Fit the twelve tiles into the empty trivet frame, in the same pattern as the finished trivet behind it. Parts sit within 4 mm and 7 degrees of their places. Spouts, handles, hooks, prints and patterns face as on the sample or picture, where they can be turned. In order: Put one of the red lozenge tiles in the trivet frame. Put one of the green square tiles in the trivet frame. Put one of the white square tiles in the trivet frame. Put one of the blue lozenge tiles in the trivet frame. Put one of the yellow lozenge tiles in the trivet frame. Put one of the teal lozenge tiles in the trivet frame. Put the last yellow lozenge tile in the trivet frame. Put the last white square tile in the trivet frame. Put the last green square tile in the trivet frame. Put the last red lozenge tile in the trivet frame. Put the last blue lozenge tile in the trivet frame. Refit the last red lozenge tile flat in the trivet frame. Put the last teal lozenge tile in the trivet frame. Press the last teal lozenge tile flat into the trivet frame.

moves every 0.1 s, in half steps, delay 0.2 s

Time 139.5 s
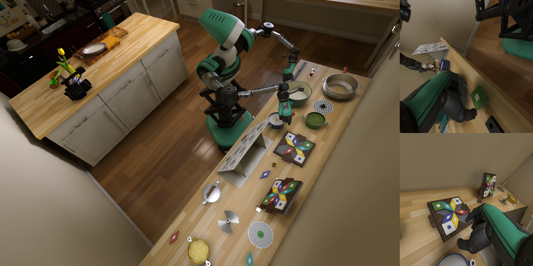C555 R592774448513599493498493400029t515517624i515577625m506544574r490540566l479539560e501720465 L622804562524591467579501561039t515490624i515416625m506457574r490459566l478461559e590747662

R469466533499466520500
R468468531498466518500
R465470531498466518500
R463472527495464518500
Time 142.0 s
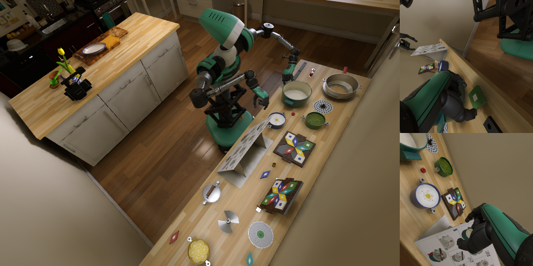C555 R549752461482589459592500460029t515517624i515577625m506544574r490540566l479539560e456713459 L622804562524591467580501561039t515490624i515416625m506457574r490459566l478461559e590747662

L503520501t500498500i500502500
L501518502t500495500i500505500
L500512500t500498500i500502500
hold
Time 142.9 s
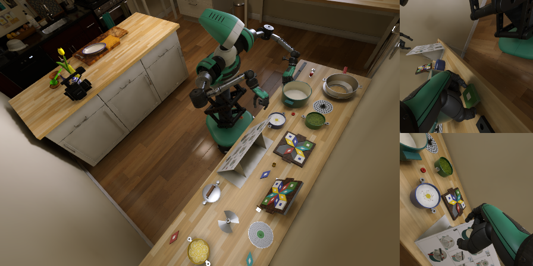C555 R549752461482589459592500460029t515517624i515577625m506544574r490540566l479539560e456713459 L623810563524591467580500560035t515488624i515418625m506457574r490459566l478461559e590750660

Lt500501500i500501500
Lt501497499i501507499m500500499l501500499
Lt501490499i501512499m500500497r500500497l501500497
Lt501486498i501514498
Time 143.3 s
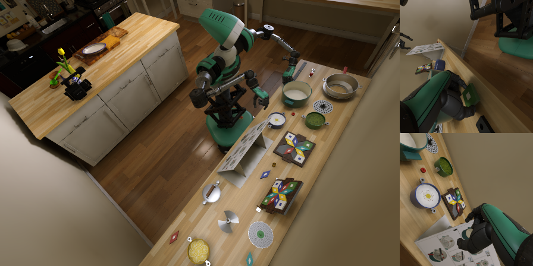C555 R549752461482589459592500460029t515517624i515577625m506544574r490540566l479539560e456713459 L623810563524591467580500560029t515484624i515422625m506457574r490459566l478461559e590750660

Lm500500497r500500497l501500497
L500494500t501484498i502515498m500500497r500500497l501499498
L500486500m500500497l501499498
L500478500m500500497r500500497l500500498
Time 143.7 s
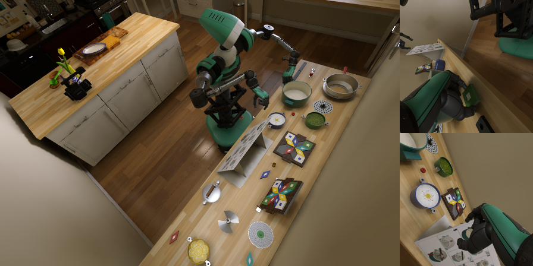C555 R549752461482589459592500460029t515517624i515577625m506544574r490540566l479539560e456713459 L623810563524591467580500560028t515483624i515424625m506457571r490459563l479461556e590750660

L498470501i501515497m500500497l500500498
L501464502500502500500m500500497r500499497l500500498
L504456502500508500500
L513448508502514499500m500499497r500499498l500499498
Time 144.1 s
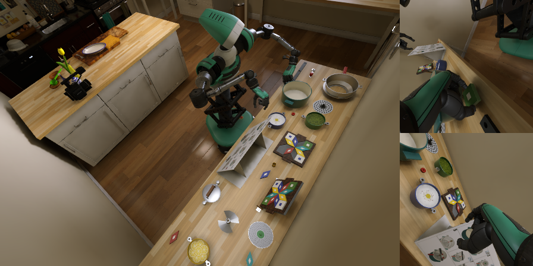C555 R549752461482589459592500460029t515517624i515577625m506544574r490540566l479539560e456713459 L623806563524591467580500560027t515482625i516424626m506456567r490460559l479460554e591749661

L524438515503518498500
L539432522503522498500
L554430526502526496500t500485497m500499499r499499499l500499499
L569432524502528496500
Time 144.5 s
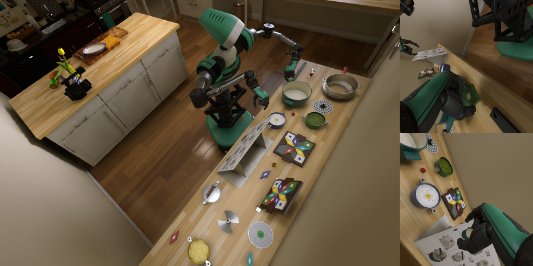C555 R549752461482589459592500460029t515517624i515577625m506544574r490540566l479539560e456713459 L625796564522591466585499553028t515483625i515424625m506456563r490459557l479459551e592747660

L578436515502528496500
L577442489502528496500
L566452458501528494500
L551462437503526493500
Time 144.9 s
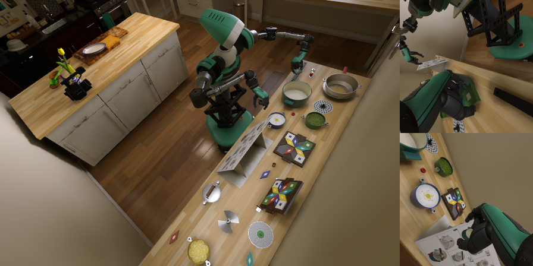C555 R549752462482589459592500460029t515517624i515577625m506544574r490540566l479539560e456713459 L639782569518591463593496536028t515483624i515424625m506455562r490458556l478458551e598750650

L536474432504522495500
L524484438502518496500
L514492452501514497500
L509496470501508497500
